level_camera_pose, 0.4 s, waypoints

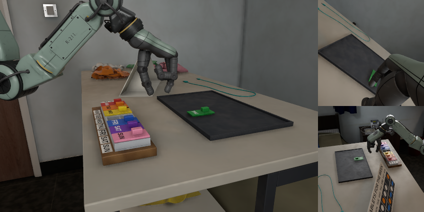R -4 140 643, 2 100 0, 95 -2 31, 17, tips 19 31 149, 20 82 150, 8 52 90, -14 48 79. Base. Camera 230, -1 29 96, 100 3 0
R499535411502600500595498531017t500500500i500500500m500500500r500500500 B500500500

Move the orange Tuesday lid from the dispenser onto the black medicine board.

R471535409501600500595499532017i500499500
